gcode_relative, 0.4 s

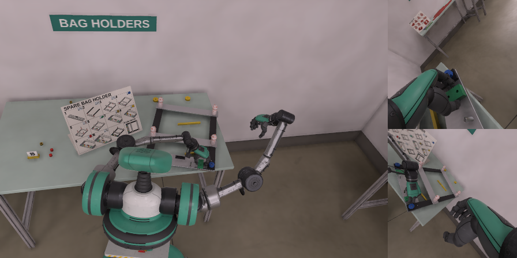R 475 -522 356, 0 1 -100, 83 56 1, 45, tips 15 17 124, 21 76 125, 4 76 125, -13 77 122, -28 79 109. L 478 -272 33, 1 -1 -100, 1 100 -1, 27, tips 15 -24 124, 23 -66 125, 7 -66 125, -10 -43 56, -22 -42 51. Base. Camera -580 -136 1401, 70 -4 -72, 6 -99 11

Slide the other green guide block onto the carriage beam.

T2 G91 G1 X0.1 Y-0.5 Z-4.4 A0.0 B0.0 C0.0 S11.8
T2 M100 (thumb) -0.9 10.1 3.9
T2 M100 (index) 0.7 -5.1 2.0
T2 M100 (middle) -0.2 -5.3 1.9
